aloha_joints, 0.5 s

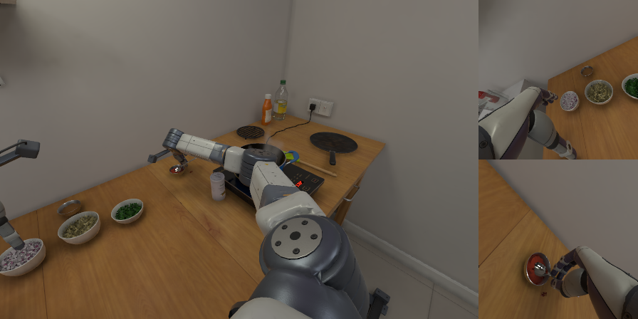R joints 60 57 -55 63 34 -64 32, 648 -620 844, -9 -32 -94, 87 -48 8, 2, tips 15 39 125, 24 55 125, 6 55 125, -11 43 57, -22 41 52. L joints 84 0 -65 77 43 -98 63, 619 -84 1012, 0 0 -100, -100 0 0, 96, tips 15 12 123, 21 -106 124, 4 -106 125, -13 -107 122, -28 -104 102. Torso joints 611. Base. Head -63 33. Camera 90 -80 1343, 38 -75 -55, -89 -46 0
[1.473, 0.007, -1.133, 1.343, 0.743, -1.719, 1.100, 1.00, 0.015, 0.012, 0.123, 0.021, -0.106, 0.124, 0.004, -0.106, 0.125, -0.013, -0.107, 0.122, -0.028, -0.104, 0.102, 1.052, 0.997, -0.953, 1.094, 0.591, -1.123, 0.561, 0.02, 0.015, 0.039, 0.125, 0.024, 0.055, 0.125, 0.006, 0.055, 0.125, -0.011, 0.043, 0.057, -0.022, 0.041, 0.052, 0.611, 0.000, 0.000, 0.000, -1.098, 0.577]

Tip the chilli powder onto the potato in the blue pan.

[1.473, 0.007, -1.134, 1.343, 0.743, -1.719, 1.100, 1.00, 0.015, 0.012, 0.123, 0.021, -0.106, 0.124, 0.004, -0.106, 0.125, -0.013, -0.107, 0.122, -0.028, -0.104, 0.102, 0.991, 1.053, -0.870, 1.104, 0.755, -1.013, 0.568, 0.00, 0.015, 0.048, 0.122, 0.023, 0.052, 0.124, 0.005, 0.050, 0.123, -0.011, 0.043, 0.057, -0.021, 0.041, 0.052, 0.611, 0.000, 0.000, 0.000, -1.097, 0.577]
